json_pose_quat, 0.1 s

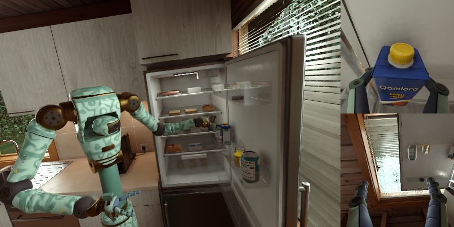R 340 -34 1280, 69 73 0, -73 69 0, 83, tips 0 -50 96, 0 49 97. L 291 643 1330, 66 67 -35, 71 -70 0, 48, tips 0 32 96, 0 -27 97. Camera 791 -221 1661, -74 64 -20, 67 73 -12
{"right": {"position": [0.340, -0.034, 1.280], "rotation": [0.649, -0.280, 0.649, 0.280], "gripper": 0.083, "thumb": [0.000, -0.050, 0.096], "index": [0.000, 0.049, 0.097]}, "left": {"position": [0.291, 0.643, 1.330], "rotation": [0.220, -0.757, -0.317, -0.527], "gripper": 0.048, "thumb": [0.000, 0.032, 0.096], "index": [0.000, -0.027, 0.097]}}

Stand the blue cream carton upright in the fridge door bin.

{"right": {"position": [0.340, -0.034, 1.279]}, "left": {"position": [0.291, 0.644, 1.330], "gripper": 0.034, "thumb": [0.000, 0.015, 0.094], "index": [0.000, -0.001, 0.089]}}
